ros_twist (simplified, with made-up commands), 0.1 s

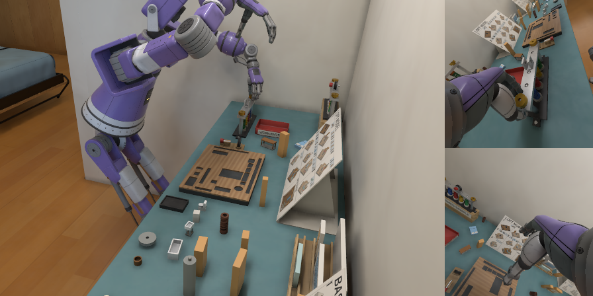R 462 -26 1304, 0 0 -100, 100 0 0, 96, tips 15 -12 123, 21 106 124, 4 106 125, -13 107 122. L 398 452 919, -1 1 -100, -56 83 1, 38, tips 15 -20 124, 24 -73 126, 7 -73 125, -10 -40 65. Base. Camera 676 -1297 1552, -20 86 -47, 96 26 6

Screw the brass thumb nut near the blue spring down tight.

right_twist: {linear: {x: 0.000, y: 0.000, z: 0.000}, angular: {x: 0.00, y: 0.00, z: 0.00}}
right_gripper: {position: 0.096}
right_thumb: {thumb_x: 0.000, thumb_y: 0.000, thumb_z: 0.000}
right_index: {index_x: 0.000, index_y: 0.000, index_z: 0.000}
right_middle: {middle_x: 0.000, middle_y: 0.000, middle_z: 0.000}
right_ring: {ring_x: 0.000, ring_y: 0.000, ring_z: 0.000}
left_twist: {linear: {x: -0.001, y: -0.004, z: 0.000}, angular: {x: -0.01, y: 0.01, z: 1.42}}
left_gripper: {position: 0.038}
left_thumb: {thumb_x: 0.000, thumb_y: 0.000, thumb_z: 0.000}
left_index: {index_x: 0.000, index_y: 0.000, index_z: 0.000}
left_middle: {middle_x: 0.000, middle_y: 0.000, middle_z: 0.000}
left_ring: {ring_x: 0.000, ring_y: 0.000, ring_z: 0.000}
cmd_vel: {linear: {x: 0.000, y: 0.000}, angular: {z: 0.00}}
